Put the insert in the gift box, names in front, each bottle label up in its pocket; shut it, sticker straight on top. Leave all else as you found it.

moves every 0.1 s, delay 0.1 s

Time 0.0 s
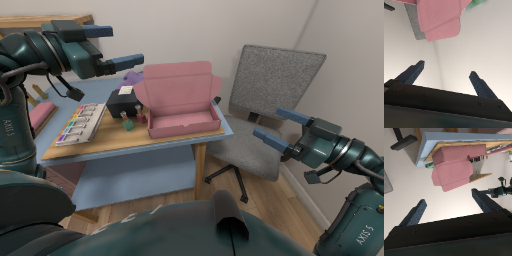C544 R550557315435508575425502434110e567615234 L461520342563507577429465561110e393582284

hold
R500498500 L500498500
R500493500e500493500 L500493500e500493500
R500486500e499485499 L500486500e500486499
R500480500e500480500 L500479500e500480500
R500475500e503478504 L500475500e499475503
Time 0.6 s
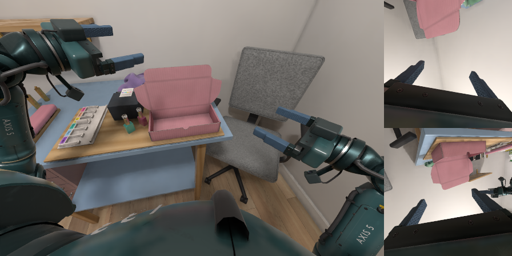C544 R550557315435508575425502434110e568616235 L461520342563507577429465561110e393583284

R500475500e503478504 L500476500e499475503
R500477500e502479502 L500477500e499477502
R500480500e499480499 L500480500e500480500
R500479500e499479500 L500479500e500479500
R500480500e499479499 L500479500e500480500
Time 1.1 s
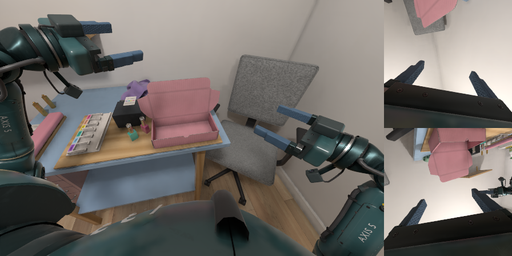C544 R550556315435508575425502434110e569616236 L461519343563507577429465561110e392581285

R500479500e500479500 L500479500e500479500
R500479500e500479500 L500480500e500480500
R500479500e500479500 L500480500e500479500
R500480500e500480499 L500480500e500480499
R500483500e498480497 L500482500e501482498
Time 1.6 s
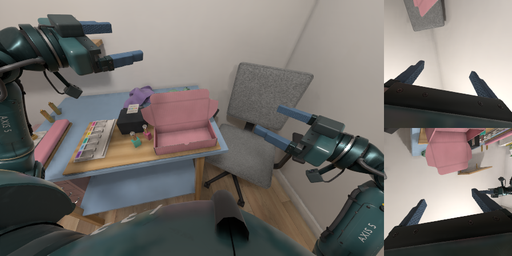C544 R550556315435508575425502434110e568616236 L461519343563507577429465561110e392581285

R500488500e495482493 L500487500e502488495
R500494500
hold
L500500500
hold
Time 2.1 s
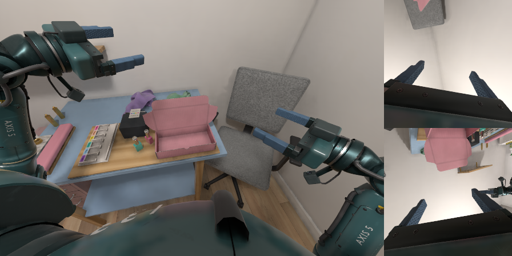C544 R550558315435508575425501434110e567615234 L461521343563507577429465561110e393582284

hold
hold
B500501509
B500503525
B499504543
B499506555
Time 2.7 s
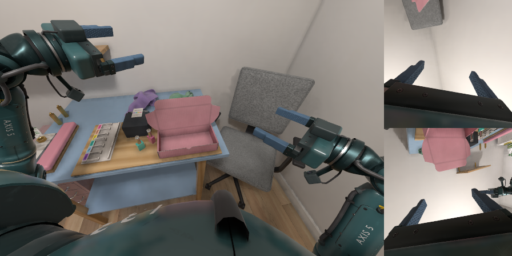C544 R550557315435508575425502434110e567615235 L461520342563507577429465561110e392582284

B499506560
B499506557
B499505547
B500504532
B500501514
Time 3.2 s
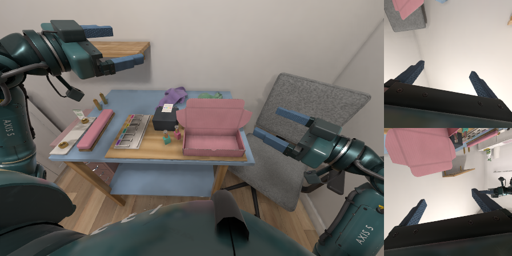C544 R550557315435508575425502434110e567615235 L461520342563507577429465561110e393582284

hold
hold
hold
hold
hold
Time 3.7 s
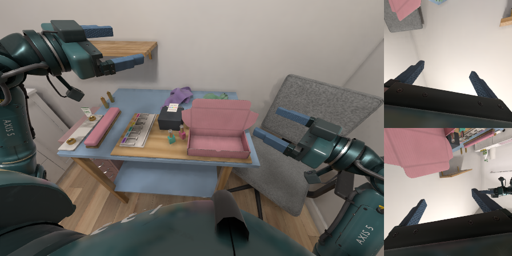C544 R550557315435508575425502434110e567615235 L461520342563507577429465561110e393582284

hold
hold
L502500499500501500500
L506499498500503499500
L510498497500506499500
L514498496500509499500e500498502
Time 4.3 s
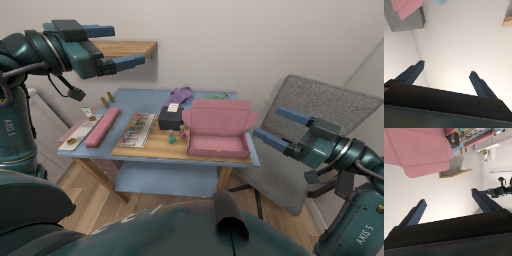C544 R550557315435508575425502434110e567615235 L463520342566506575431465563110e393582284

L517497494501511498500e499497502
L519494492501512496500e500497503
L522493490500514495500e501497505
L523491488500516494500e501496505
L523489487500517493500e501496505
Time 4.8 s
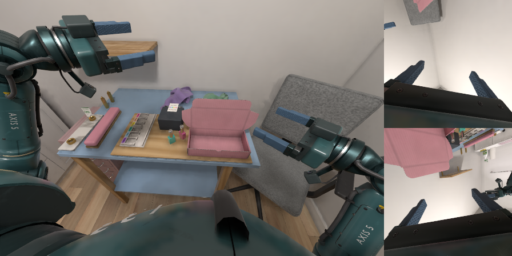C544 R550557315435508575425502434110e567615235 L473517338581501558445469577110e393580286

L522486486500517491500e502495506
L521483485499518489500e502496507
L518480486498518487500e502495507
L514477489497517485500e502494507
L511475493496516483500e501495507
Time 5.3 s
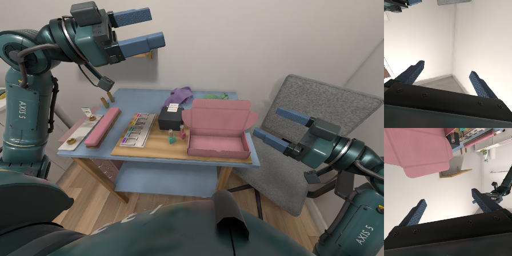C544 R550557315435508575425502434110e567615235 L484508330594484529468480593110e394578290

L507473498494514481500e502494508
L502473505491511480500e502493507
L498474514488509479500e502493507
L496476523486506479500e502492508
L494480533483503480500e502491508
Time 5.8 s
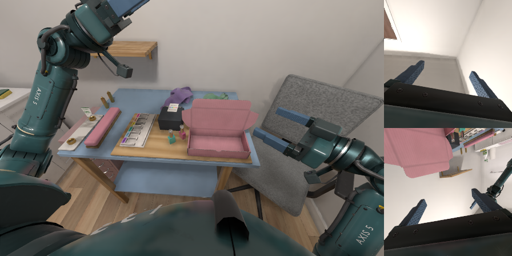C544 R550557315435508575425502434110e567615235 L486494333587453514486505599110e395574294

L492487542480499482500e501491507
L490495550477496483500e501491507
L490505558475494485500e501491507
L491517563473492489500
L491529564471490492500e501489506
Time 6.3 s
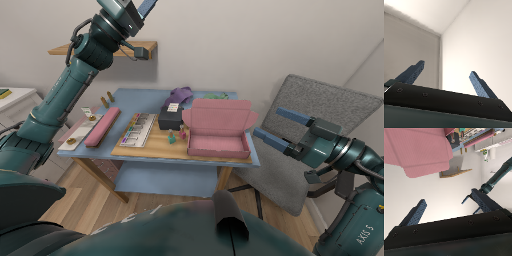C544 R550557315435508575425502434110e567615235 L481491360568440542489548587110e396568298

L491540563469488495500e501490506
L492551560467488499500e501489506
L492561554467489503500e500488505
L491569545467490506500e500488505
L490574535466491508500e500488505
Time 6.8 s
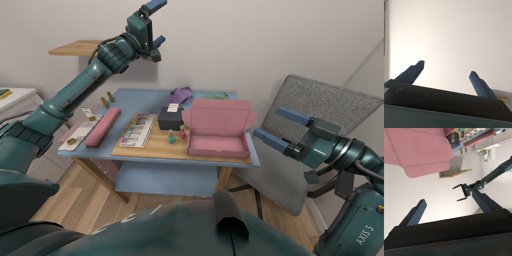C544 R550557315435508575425502434110e567615235 L477518392554476581476588542110e397563302

L487578526465491509500e500487505
L483580518463491510500e501487505
L478579508462491511500
L476574496462492512500
L473568486463493511500e501486505
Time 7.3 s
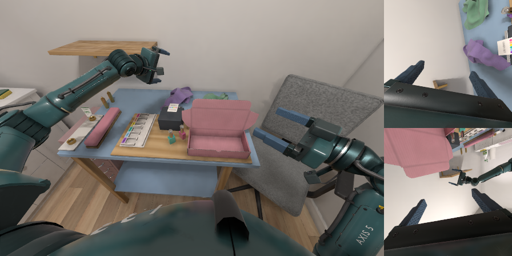C544 R550557315435508575425502434110e567615234 L468560402537543582457587474110e397557304

L470558480465492509500e501485505
L463547479467488506500e501488504
L461537478470485504500e501491503
L460528478473483504500e500492501
L462522478475482503500e501492502
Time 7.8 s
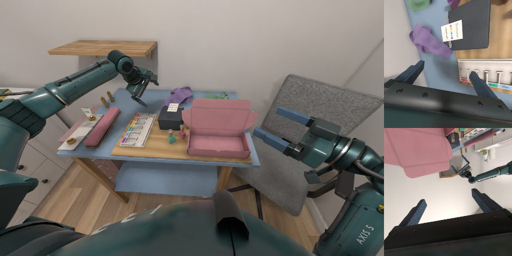C544 R550557315435508575425502434110e567615235 L449587391516588546460548422110e397550306

L467516478478483503500
L471512478481485503500
L476507480484488502500
L480504482486489502500e500494501
L484503485488491502500e500495500
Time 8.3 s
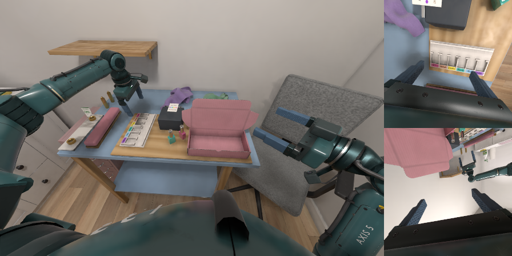C544 R550557315435508575425502434110e567615235 L433594380503599513483514402110e397548306

L488501488491493502500e500496500
L492501491494495501500
L495500495496497501500
hold
L500500500
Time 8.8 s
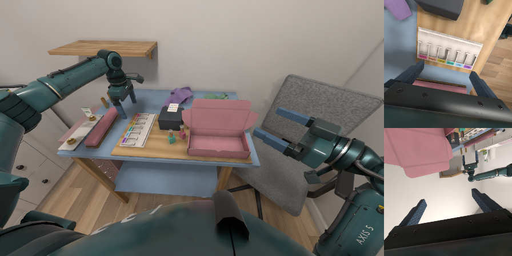C544 R550557315435508575425502434110e567615235 L428594375500600500493500400110e397546307

hold
hold
Re505500497
Re520498490
Re533496483
Re539492480
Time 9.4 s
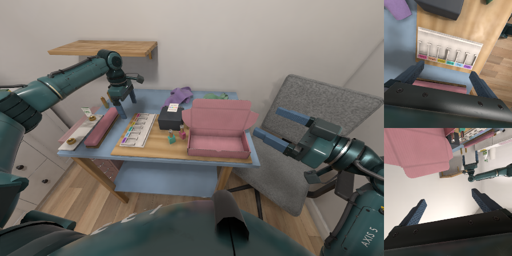C544 R550557315435508575425502434110e571615233 L428594375500600500493500400110e397546307

Re540489480
Re539487482
Re538484483
R501500500e537481484
Re536478485
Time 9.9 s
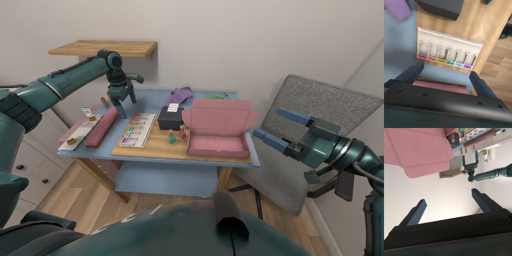C544 R549557315435508575425502434110e592608223 L428595375500600500493500400110e397546307

Re535476486
Re534473488
Re533471490
R500501499e531469491
Re525472493
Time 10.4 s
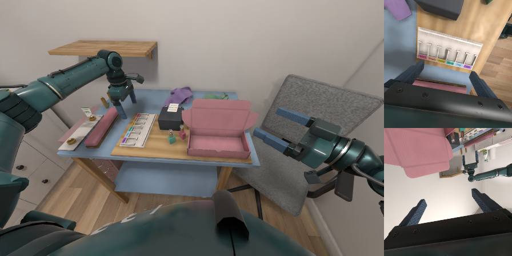C544 R550557315435508575425501434110e611594216 L428595375500600500493500400110e397546307

hold
hold
R497487500500497509460
R493473499499494519460
R490461498498492527460
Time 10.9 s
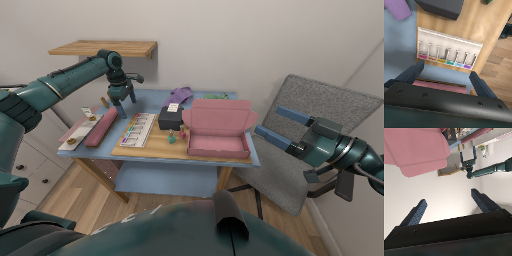C544 R549554315432502573427494432103e617587215 L428594375500600500493500400110e397546307

R490454498497490532460
R493450497497488534460
R497450497496487535465
R501451497495486535500
R505453497494484534500
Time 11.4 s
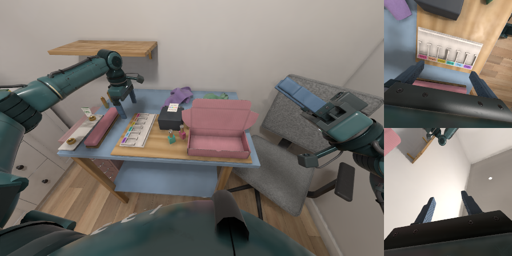C544 R545528313429462559460452422058e608597227 L428594375500600500493500400110e397546307

R508456499493483532500
R510458500492483532500
R512460502491483532500
R514464504490482531500
R516469508489482530500
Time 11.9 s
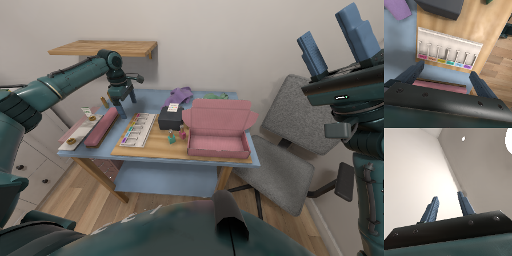C544 R550505313445431547521434428046e600600242 L428594375500600500493500400110e397546307

R518474513487482530500
R519480520485483529500
R520487526482484528500
R521498532478488526500
R521508538475491525500
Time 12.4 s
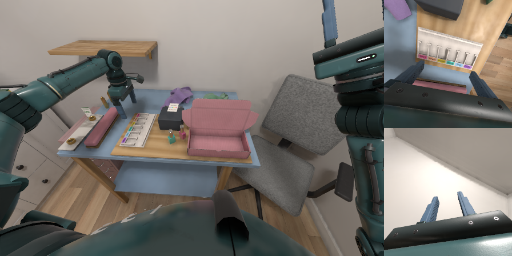C544 R560493324471422555575445462046e603594252 L428594375500600500493500400110e397546307

R522520542472494523500
R521530543469497520500
R520540539467500517500e525468498
R519547534467502515500e521470497
R517554528466503512500e518473496
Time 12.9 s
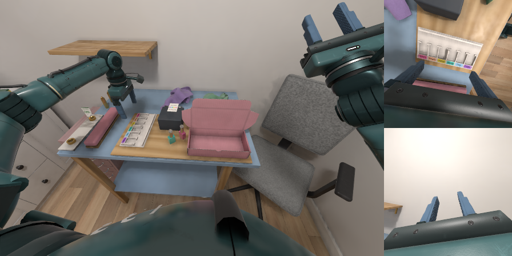C544 R572508345492456589594467492046e616578253 L428594375500600500493500400110e397546307

R515557520465503509500e514477497
R513560510465503507500e512480496
R510562502464502506500
R508562492463501504500
R505560484464499503500
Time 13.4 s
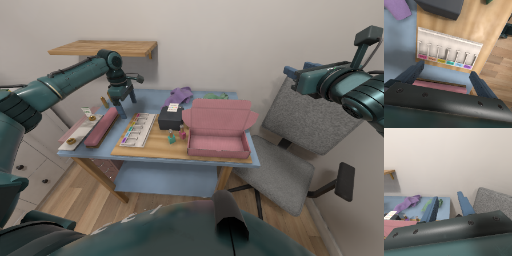C544 R579540352500519598598482504046e624567251 L428594375500600500493500400110e397546307

R502557474464498503500
R500552466463497502500
R499546459464495501500
R498539456466493502500
R499528461472494502500
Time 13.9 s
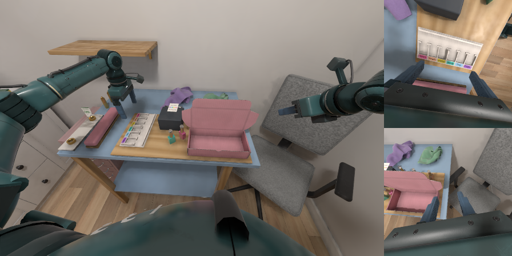C544 R580569335493576565598493519046e627561248 L428594375500600500493500400110e397546307

R500518471480496501500
R499509484489498501500
hold
hold
hold
hold
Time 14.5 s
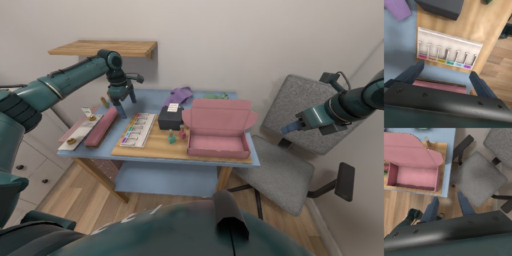C544 R580575324489589544597500524046e627559248 L428594375500600500493500400110e397546307

L500510500500500500460
L500520500500500500460
L501525501500500500460
L501525501500501500460
L500525501500501500460
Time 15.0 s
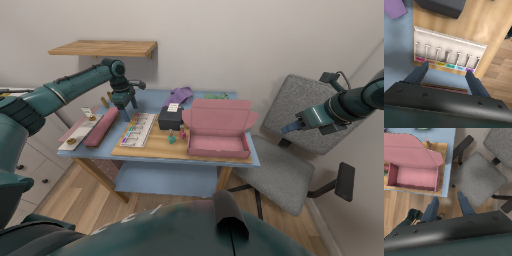C544 R580575325489589544597500524046e627559248 L428603375500600500493500400085e398549307

L501525501500500500460
L501526501500500500460
L500525501500500500460
L500523501
L501521500
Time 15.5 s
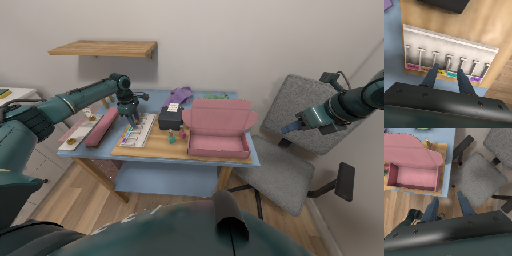C544 R579575325489589544597500524046e627559248 L429616376500600500493500400040e400554307

L500519500
L500516500e502504500
L500509500
L500503500
hold
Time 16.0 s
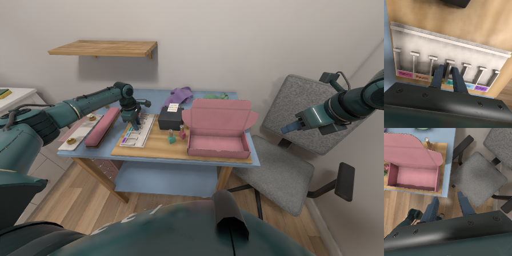C544 R579575325489589544597500524046e627559248 L429624376500600500493500400023e401557307

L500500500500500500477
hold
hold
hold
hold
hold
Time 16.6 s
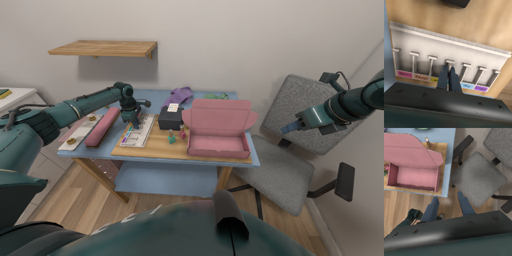C544 R580575325489589544597500524046e627559248 L429624376500600500493500400005e401557307

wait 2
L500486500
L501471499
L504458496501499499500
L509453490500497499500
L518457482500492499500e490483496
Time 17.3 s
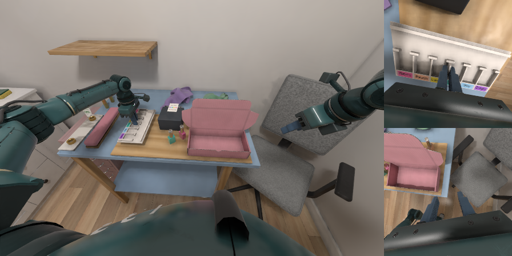C544 R580575325489589544597500524046e627559248 L430614375500600500493500400006e399554306

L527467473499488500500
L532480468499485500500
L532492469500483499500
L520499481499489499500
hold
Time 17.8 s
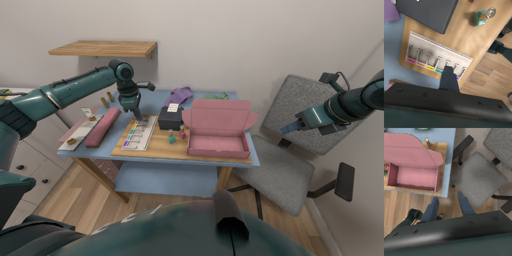C544 R579575325489589544597500524046e627559248 L443598361501600501516501401000e394549304

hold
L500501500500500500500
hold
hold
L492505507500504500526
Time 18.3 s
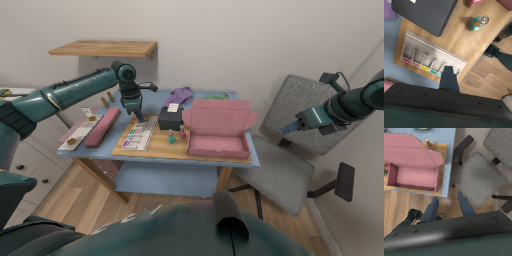C544 R580575325489589544597500524046e627559248 L445599360501600500519500402000e394549304

L482511515500509500500
L474517521500514501500
L472522524500516501500
L478531518500512501500
L487537510500507501496
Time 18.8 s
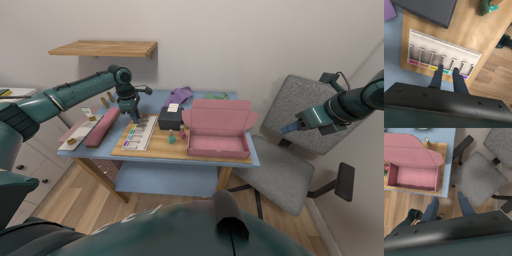C544 R580575325489589544597500524046e627559248 L435605368500600500501500400026e395551304

L495534504
L498526502
L499521500
L500518500
L501511500
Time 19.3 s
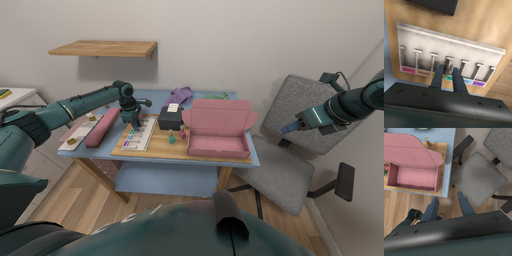C544 R580575325489589544597500524046e627559248 L431622371500600500494500400022e397557305

hold
hold
L499500500500500500478
hold
L500500500
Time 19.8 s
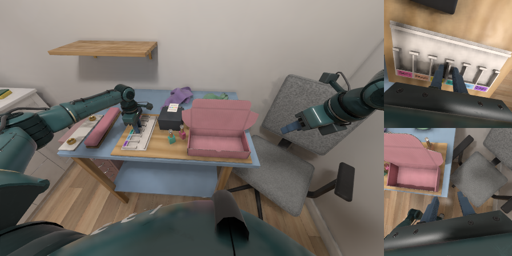C544 R580575325489589544597500524046e627559248 L432625371500600500494500400018e398558305

hold
hold
hold
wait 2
L500486500
L500471500
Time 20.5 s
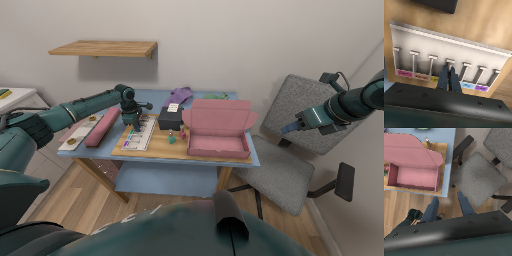C544 R580575325489589544597500524046e627559248 L432624371500600500494500400005e398558305

L500457497500498499500e492481499
L501452492500495499500
L505457486500490500500
L510469481500485500500
L516483478500482500500
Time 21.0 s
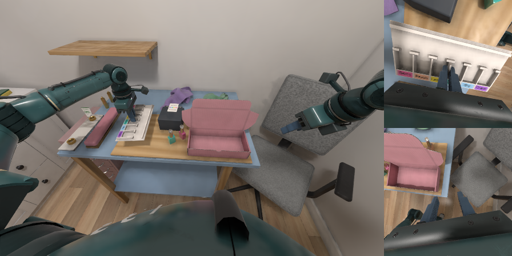C544 R580575325489589544597500524046e627559248 L433602366500600501505501400005e393550303

L521493477499481499500
L524498472499481499500
L524500467500481500500
L524500461500481500500
L525500457499481499500
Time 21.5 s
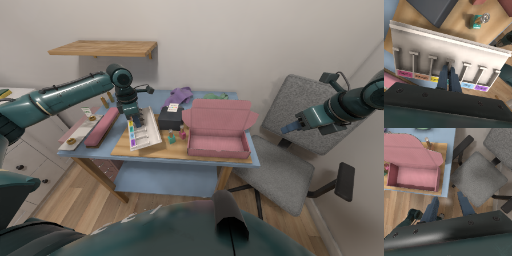C544 R580575325489589544597500524046e627559248 L445599351500600501540501408005e390550300

L526500454499481499500
L528500455500481499500e501500500
L532500463500480499500e509502508
L538500472499481499500e518506517
L545501484499481500500e530509526
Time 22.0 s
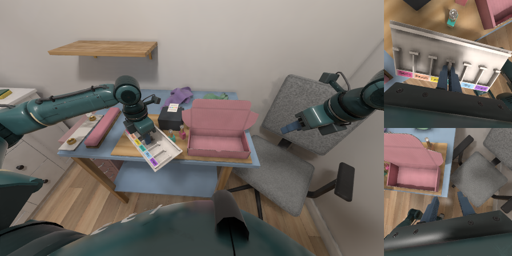C544 R580575325489589544597500524046e628559248 L460599328500600501570501429005e390551299

L550500494500481500500e539510530
L553500503500482499500e546508530
L553500509500483499500
L554500512500483499500
L554500512500483500500
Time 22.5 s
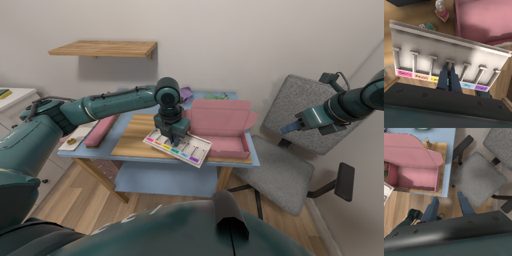C544 R580575325489589544597500524046e627559248 L487599328500600500590500456005e411555314

L553500512501484500500
L554501513501484499500
L551502512501484499500
L548503512502486499500
L539507512506490499500e536496501
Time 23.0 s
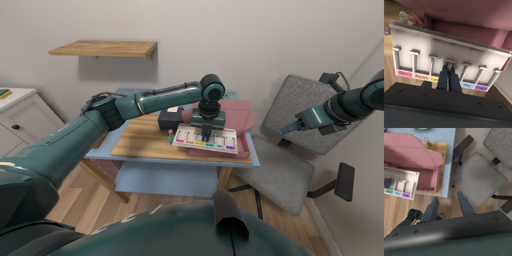C544 R579575325489589544597500524046e627559248 L516600334499600500599501485005e441557321

L530512512509494498500
L521514511510498498500
L515513509510500499500
L508508506
hold
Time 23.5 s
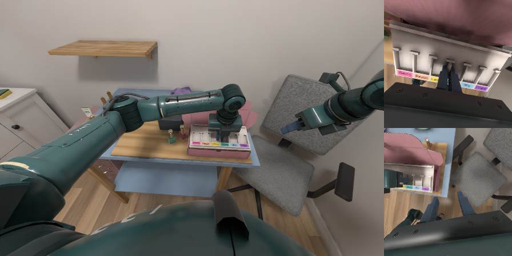C544 R579575325489589544597500524046e627559248 L529606339500599515600501493005e455557321

hold
hold
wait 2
L499502501501500500500
L499504503502501499500
L499505504502501499500
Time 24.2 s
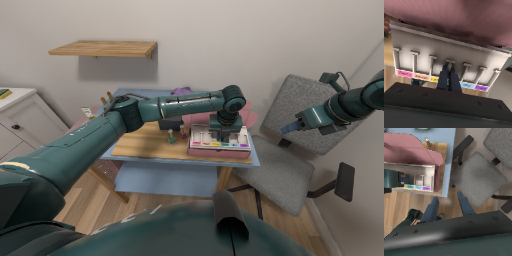C544 R579575325489589544597500524046e627559248 L529606340501599516600500493005e455557321

L499505504
L499504504502500500500
L499504503
L499505502501500499500
L500505501
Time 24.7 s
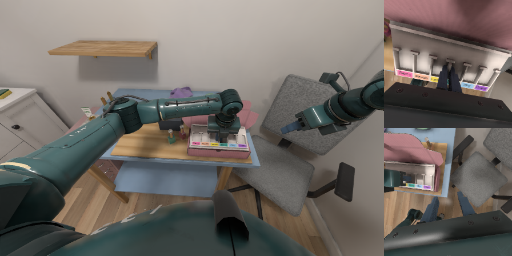C544 R580575325489589544597500524046e627559248 L529609342502598519600500492005e454559320

L500505500
L500506500
L500506500
L500505500
L501505500
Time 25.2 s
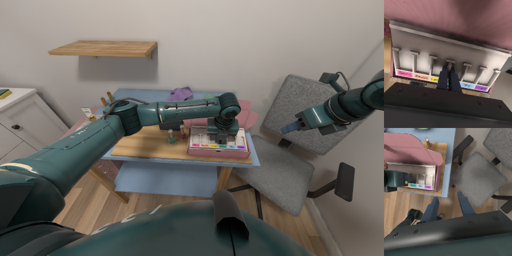C544 R580575325489589544597500524046e627559248 L529612342502598519600499492005e453560320

L501506500499500500500
L500506500
L499506500498500501500
L499506500
L500505499499500500500
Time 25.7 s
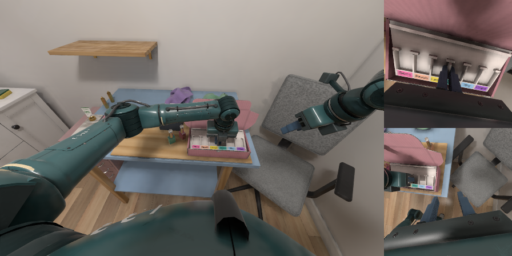C544 R580575325489589544597500524046e627559248 L529615342502598518600499492005e454562320

L500503500
hold
hold
hold
L500507499493501501500
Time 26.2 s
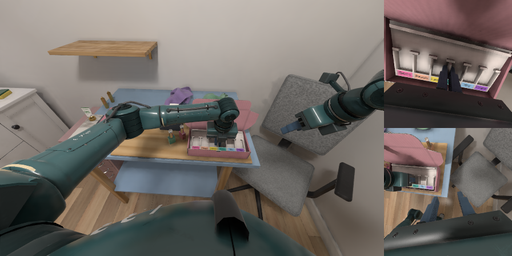C544 R579575325489589544597500524046e627559248 L529617342502599517600499492005e454562319

L500514499488501501500
L500515499488500501500
L500512499491500501500
L500509499495500500500
L500506500498500500517
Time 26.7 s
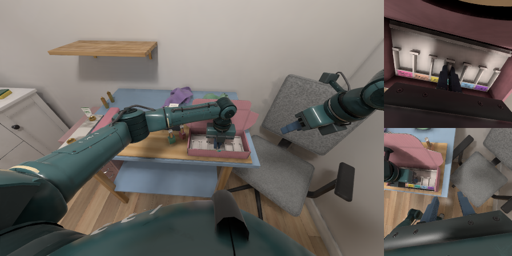C544 R580575325489589544597500524046e627559248 L529623342500600499600500492005e457565318

hold
hold
hold
R499499500 L500498500
R493496499502497504500 L500488497
